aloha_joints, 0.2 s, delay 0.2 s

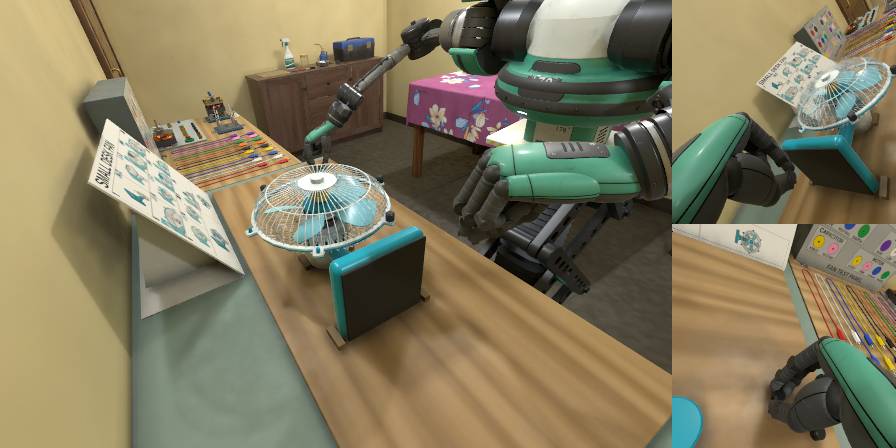R joints 109 107 -125 120 41 -42 69, 410 -463 849, 11 12 -99, 87 -50 4, 9, tips 15 34 125, 24 57 127, 6 59 126, -10 40 66, -22 39 60. L joints 82 76 -75 110 116 -35 -33, 525 196 1035, 25 -33 -91, -57 71 -41, 0, tips 15 -40 123, 17 -52 125, 6 -44 68, -10 -41 60, -21 -40 55. Torso joints 257. Base. Camera 773 372 1246, -36 -74 -57, -87 48 -9
[1.432, 1.332, -1.311, 1.918, 2.030, -0.618, -0.579, 0.00, 0.015, -0.040, 0.123, 0.017, -0.052, 0.125, 0.006, -0.044, 0.068, -0.010, -0.041, 0.060, -0.021, -0.040, 0.055, 1.897, 1.860, -2.187, 2.088, 0.724, -0.738, 1.200, 0.09, 0.015, 0.034, 0.125, 0.024, 0.057, 0.127, 0.006, 0.059, 0.126, -0.010, 0.040, 0.066, -0.022, 0.039, 0.060, 0.257, 0.000, 0.000, 0.000]

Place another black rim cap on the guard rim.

[1.431, 1.332, -1.311, 1.918, 2.030, -0.618, -0.579, 0.00, 0.015, -0.043, 0.123, 0.018, -0.049, 0.124, 0.006, -0.044, 0.068, -0.010, -0.041, 0.060, -0.020, -0.039, 0.055, 1.899, 1.858, -2.187, 2.087, 0.724, -0.739, 1.200, 0.00, 0.016, 0.048, 0.120, 0.023, 0.050, 0.124, 0.005, 0.054, 0.123, -0.010, 0.040, 0.063, -0.021, 0.039, 0.058, 0.257, 0.000, 0.000, 0.000]
